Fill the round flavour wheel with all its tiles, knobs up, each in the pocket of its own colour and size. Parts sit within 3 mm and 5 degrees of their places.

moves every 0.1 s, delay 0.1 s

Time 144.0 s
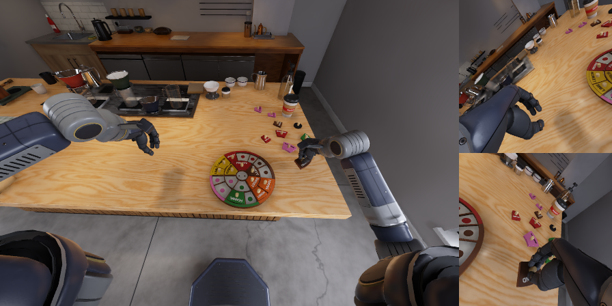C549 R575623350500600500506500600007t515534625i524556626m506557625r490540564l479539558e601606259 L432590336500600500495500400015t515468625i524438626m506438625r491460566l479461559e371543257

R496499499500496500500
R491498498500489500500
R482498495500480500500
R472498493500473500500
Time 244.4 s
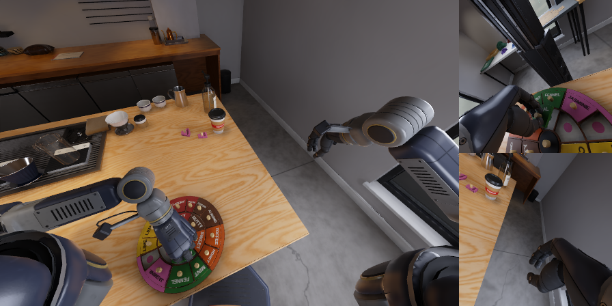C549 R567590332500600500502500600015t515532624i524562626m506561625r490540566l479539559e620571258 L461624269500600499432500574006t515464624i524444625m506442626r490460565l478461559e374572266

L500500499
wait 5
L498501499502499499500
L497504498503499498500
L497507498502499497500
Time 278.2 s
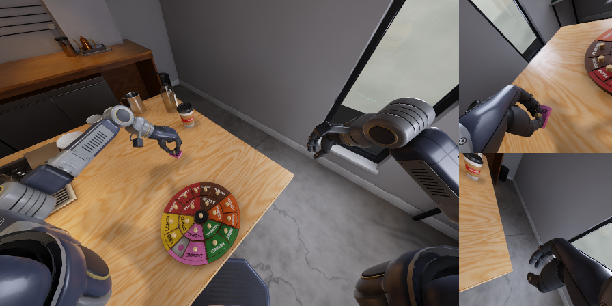C549 R567590332500600500502500600015t515532624i524562626m506561625r490540566l479539559e620572257 L436621358500600501409500458007t516464624i523442625m506442626r490460565l479461559e382577280

L515500446499533500500e497505490
L515500446499533500500e497504491
L515500446499533500500e498503494
L514499446499533500500e499502496
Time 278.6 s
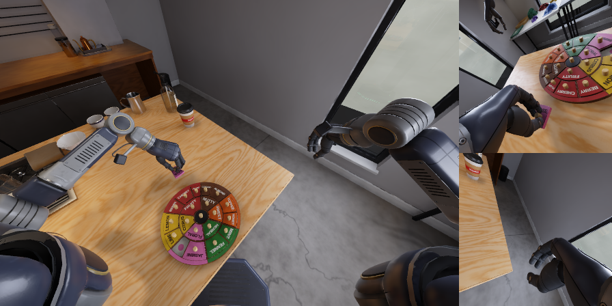C549 R567590332500600500502500600015t515532624i524562626m506561625r490540566l479539559e620572257 L443621335500600501400499507007t516464624i523442625m506442626r490460565l479461559e380579274

L514500446499532500500e500501498
L515500446499532500500e501502500
L515500446499533500500e502501503
L515500447499533500500e502500506
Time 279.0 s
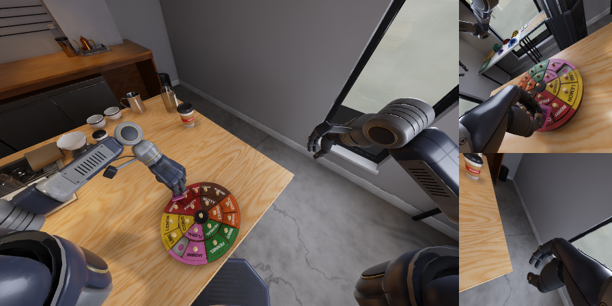C549 R567590332500600500502500600015t515532624i524562626m506561625r490540566l479539559e620572258 L449621311500600501415499553007t516464624i523442625m506442626r490460565l479461559e379580272

L515501446498532500500e504501509
L514502446498532500500e506502512
L514503448499532500500e509503516
L513505453500530500500e510496522
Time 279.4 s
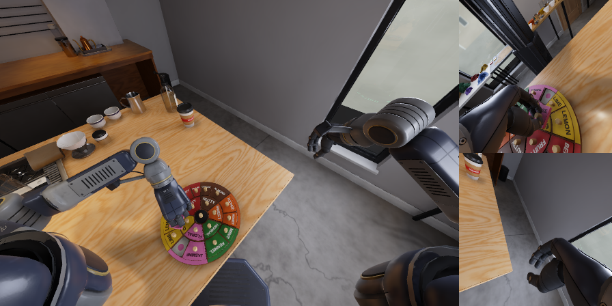C549 R567590332500600500502500600015t515532624i524562626m506561625r490540566l479539559e620571258 L455622288500600500451500587007t516464624i523442625m506442626r490460565l479461559e380580275

L509504466500522500500e507488521
L505503480499513500500e505489516
L502501491e503497507
hold
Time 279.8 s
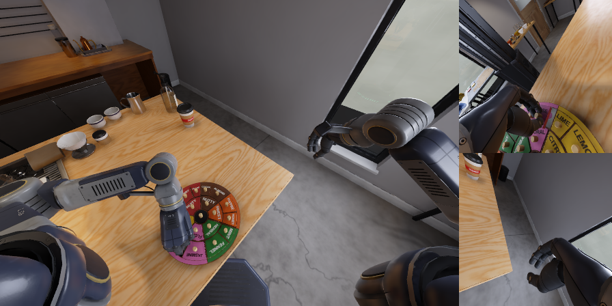C549 R567590332500600500502500600015t515532624i524562626m506561625r490540566l479539559e620571258 L458624275500600500479500598007t516464624i523442625m506442626r490460565l479461559e383577283

hold
hold
hold
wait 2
L500500500
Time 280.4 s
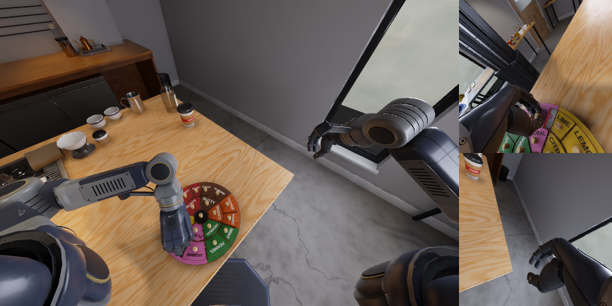C549 R567590332500600500502500600015t515532624i524562626m506561625r490540566l479539559e620571258 L458624275500600500478500598007t516464624i523442625m506442626r490460565l479461558e384578283

hold
hold
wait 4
L499502498500501500500
L499504497
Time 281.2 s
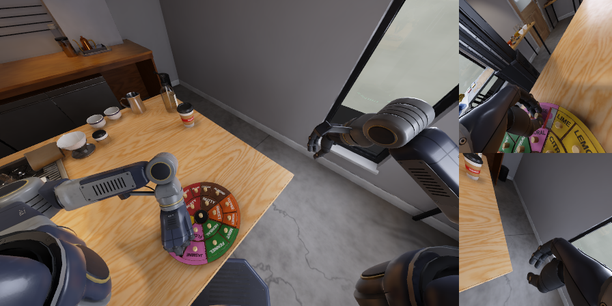C549 R567590332500600500502500600015t515532624i524562626m506561625r490540566l479539559e620571258 L459624275500600500478500598007t516464624i523442625m506442626r490460565l479461558e384578283

L499507497
L499509497500501500500
L500510498
L500510498
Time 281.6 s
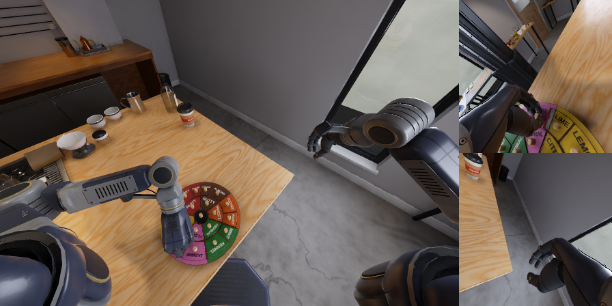C549 R567590332500600500502500600015t515532624i524562626m506561625r490540566l479539559e620571258 L458627275500600500480500598007t516464624i523442625m506442626r490460565l479461558e384579283

L500509499
L500507499
L500506499
L499505499
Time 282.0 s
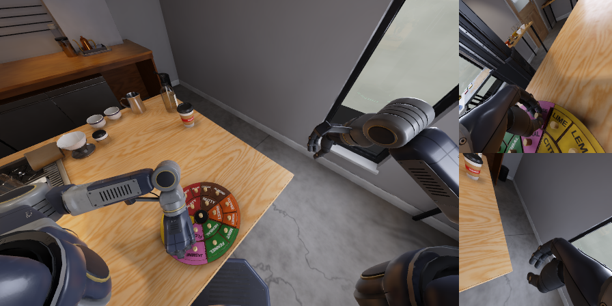C549 R567590332500600500502500600015t515532624i524562626m506561625r490540566l479539559e620571258 L458631274500600500480500598006t516464624i523442625m506443625r490460565l479461558e384581282

L499503499
L500502499
hold
hold
Lt500499500
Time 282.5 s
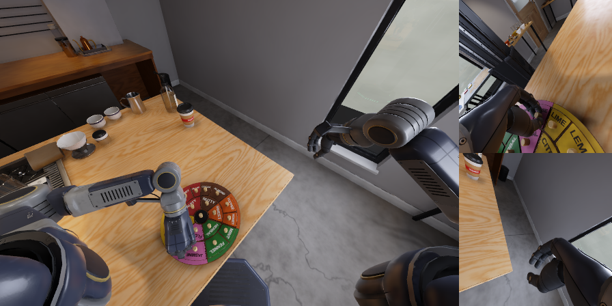C549 R567590332500600500502500600015t515532624i524562626m506561625r490540566l479539559e620571258 L458632274500600500480500598007t516464624i524442625m506443625r490460565l479461558e384582281

Lt500501500i500501500
Lt500502500i500498500m500498500
Lt500503500i500497500m500497500
Lt500504500i500496500m500496500
Li500498500
hold
Lt500503500
hold
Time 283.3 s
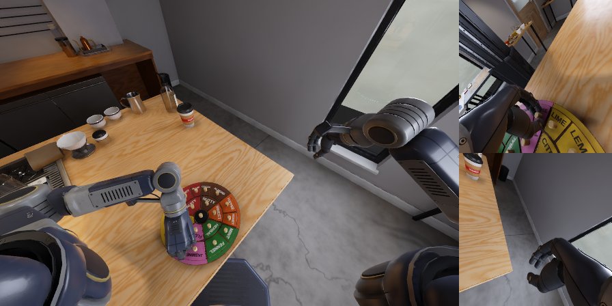C549 R567590332500600500502500600015t515532624i524562626m506561625r490540566l479539559e620572258 L458633274500600500480500598014t516468624i524439625m506439625r490460565l479461558e384582281

Lt500502501
hold
hold
hold
Rt500492500i500508500m500509500 L500494499t500510500i500492500m500491500
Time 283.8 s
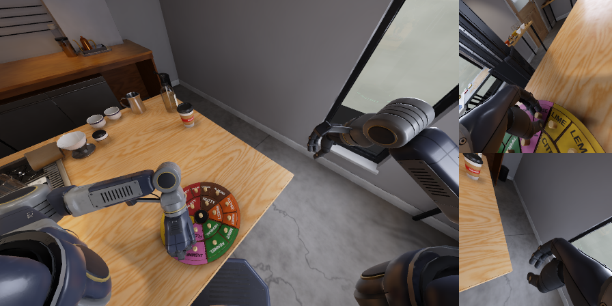C549 R567590332500600500502500600015t515532624i524562626m506561625r490540566l479539559e620572258 L458632274500600500480500598014t516468625i524439625m506439625r490460565l479461559e384582281

Rt500483500i500516500m500517500 L500485499t499521499i500483500m500483500r500500501l500500501
Rt500476500i499521500m500523500 L499474499t500525499i500479500m500477500e498488505
Rt500475500i500524500m500523500 L500466500t500523499i500475500m500477500e497484508
Rm500516500 L501463502500498500500t500514500m500483500e501483510
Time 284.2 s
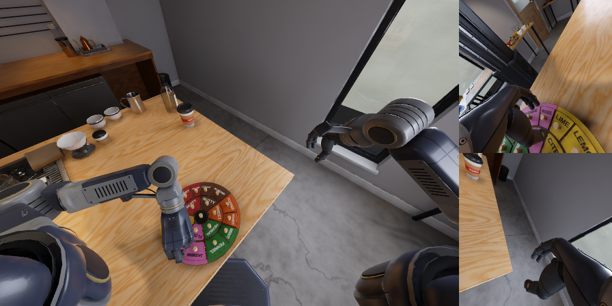C549 R567590332500600500502500600052t515513625i524580626m506581626r490540566l479539559e620572258 L458624275500600500480500598054t515489624i524421625m506420625r490460566l479461559e384579283

L504462508500495500500e501483511
L508462520500490500500e503481513
Rm500501500 L513463533500485500500e506479516
L518463543500481500500e510479519
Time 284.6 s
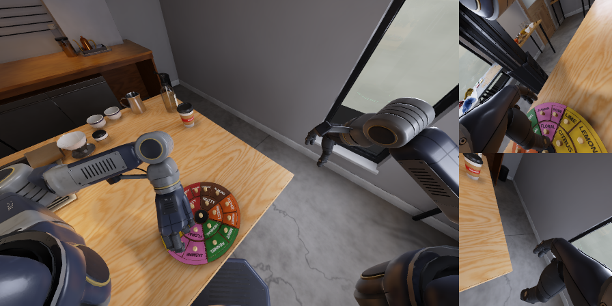C549 R567590332500600500502500600078t515500624i524593626m507593626r490540566l479539559e620572258 L461607281500600500469500595078t515500624i524407625m507407625r490460566l479461559e385571288

L521464551500477500500e511477519
L522472554500475500500e514480519
L522482553500476500500e514486517
L519491546501479500500e513491514
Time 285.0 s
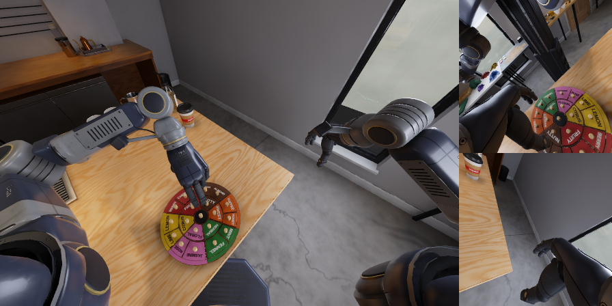C549 R567590332500600500502500600078t515500624i524593626m507593626r490540566l479539559e620571257 L470594304500600499439500579078t515500624i524407625m507407625r490460566l479461559e390561296

L515498537501482500500e510495510
L509501525501488500500e506498506
L504500514501493499500e505498504
hold
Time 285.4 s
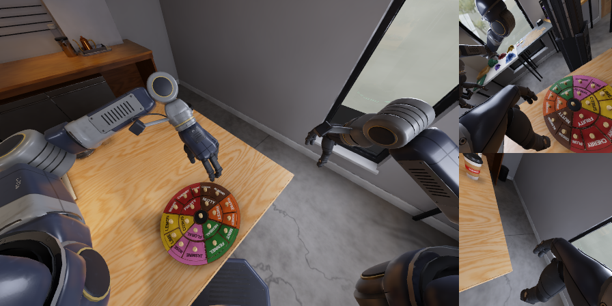C549 R567590332500600500502500600078t515500624i524593626m507593626r490540566l479539559e620572257 L476592318500600500422500563078t515500624i524407625m506407625r490460566l479461559e394559300

L500500500
hold
hold
hold
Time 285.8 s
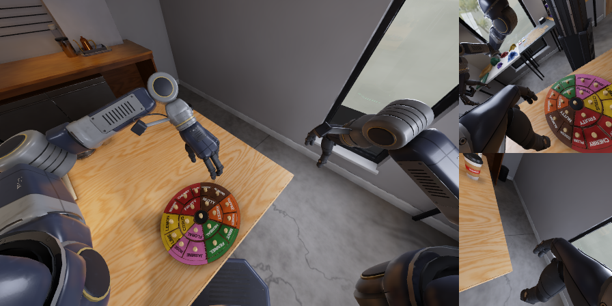C549 R567591332500600500502500600078t515500624i524593626m507593626r490540566l479539559e620572257 L477593319500600500421500562078t515500624i524407625m506407625r490460566l479461559e394559300

hold
hold
hold
hold
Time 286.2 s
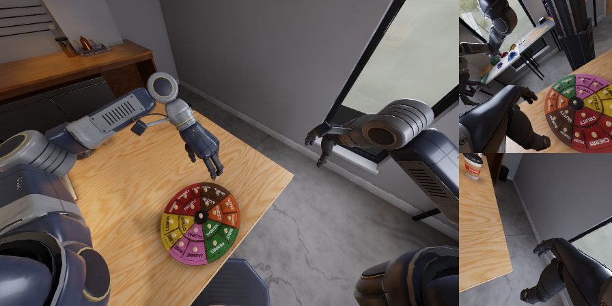C549 R567591332500600500502500600078t515500624i524593626m507593626r490540566l479539559e620572257 L477593319500600500421500562078t515500624i524407625m506407625r490460566l479461559e394559300

hold
hold
hold
hold
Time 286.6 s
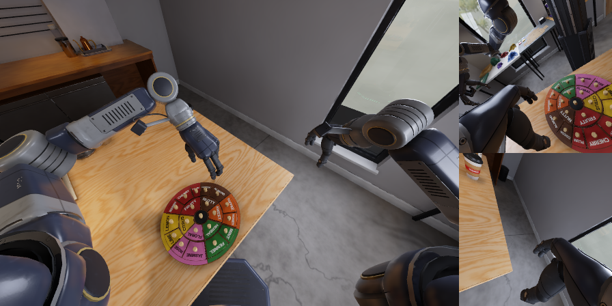C549 R567591332500600500502500600078t515500624i524593626m507593626r490540566l479539559e620572257 L477593319500600500421500562078t515500624i524407625m506407625r490460566l479461559e394559300

done
